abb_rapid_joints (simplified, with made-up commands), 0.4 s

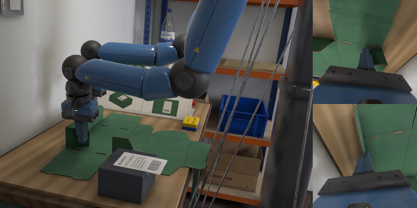R joints -17 22 68 0 -90 -74, 545 -69 71, 0 1 -100, -100 -2 0, 3. L joints -9 9 84 11 -91 -80, 487 108 56, 1 -19 -98, 100 1 0, 0. Torso joints 786. Base. Camera 85 901 437, 21 -93 -28, -97 -24 7
T_ROB_R: MoveAbsJ [-17.3,22.2,68.3,0.4,-90.4,-73.6], v10, fine, tool0;
T_ROB_R: g_MoveTo 2.8;
T_ROB_L: MoveAbsJ [-9.1,9.1,83.5,10.6,-90.7,-80.2], v10, fine, tool0;
T_ROB_L: g_MoveTo 0.0;
Set_torso [785.6];
Set_base [0.0,0.0,0.0];

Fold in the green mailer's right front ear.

T_ROB_R: MoveAbsJ [-17.6,22.2,67.3,0.1,-89.4,-72.8], v10, fine, tool0;
T_ROB_R: g_MoveTo 0.0;
T_ROB_L: MoveAbsJ [-12.5,12.2,79.3,10.8,-89.1,-77.2], v100, fine, tool0;
T_ROB_L: g_MoveTo 0.2;
Set_base [-0.1,0.0,0.0];
